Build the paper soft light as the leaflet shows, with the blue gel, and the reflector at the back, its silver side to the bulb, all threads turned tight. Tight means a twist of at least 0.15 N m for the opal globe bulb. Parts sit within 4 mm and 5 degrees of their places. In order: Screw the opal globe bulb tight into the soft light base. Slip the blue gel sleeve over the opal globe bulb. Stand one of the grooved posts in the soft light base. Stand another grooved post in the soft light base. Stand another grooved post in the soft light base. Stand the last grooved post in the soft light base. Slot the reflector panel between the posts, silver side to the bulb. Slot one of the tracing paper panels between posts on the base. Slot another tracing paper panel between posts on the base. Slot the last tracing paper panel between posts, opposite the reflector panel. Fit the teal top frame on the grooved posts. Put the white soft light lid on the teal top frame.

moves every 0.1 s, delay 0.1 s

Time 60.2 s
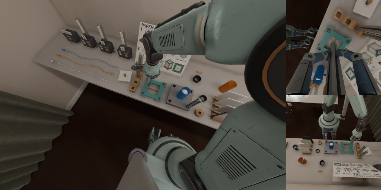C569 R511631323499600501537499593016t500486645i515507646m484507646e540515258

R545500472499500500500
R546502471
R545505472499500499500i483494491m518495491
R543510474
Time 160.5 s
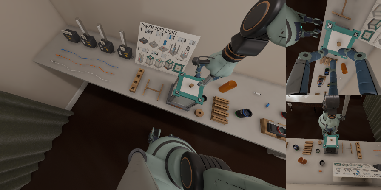C569 R566599304499600501556500583032t500476646i521512647m480511646e551505222

hold
hold
hold
hold
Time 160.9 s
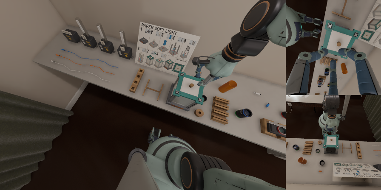C569 R566599304499600501556500583032t500476646i521512647m480511646e551505222

done
